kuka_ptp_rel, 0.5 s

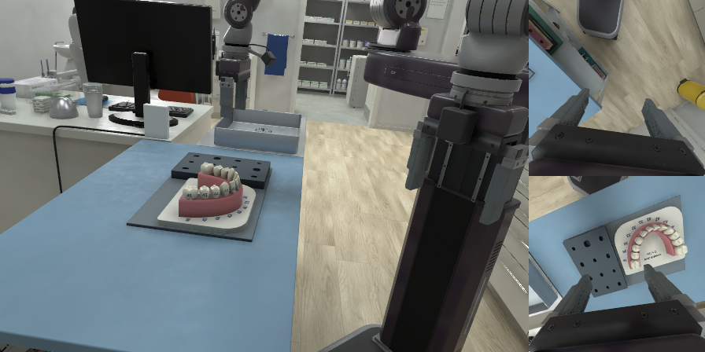R joints 27 29 34 92 0 25 23, 400 -362 227, 0 0 -100, 76 64 0, 92. L joints 7 26 27 103 0 24 -7, 419 230 250, 0 0 -100, 0 100 0, 94. Torso joints 926. Base. Camera 873 443 439, -54 -75 -39, -82 56 8

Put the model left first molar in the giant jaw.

END
